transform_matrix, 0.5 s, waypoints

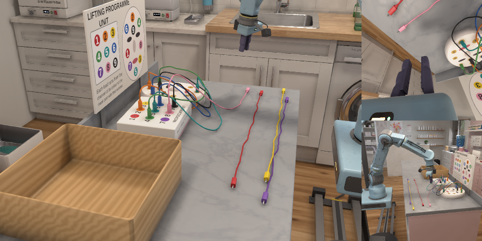R 519 -196 191, 12 -6 -99, 40 92 0, 20. Base. Camera 341 1142 554, 26 -86 -44, -96 -29 0
matrix: -0.908 0.402 0.119 0.519 0.398 0.915 -0.056 -0.196 -0.132 -0.004 -0.991 0.191; gripper: 0.020
base: 0.000 0.000 0.000

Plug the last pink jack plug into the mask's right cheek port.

matrix: -0.554 0.808 0.199 0.506 0.759 0.589 -0.277 -0.239 -0.341 -0.003 -0.940 0.120
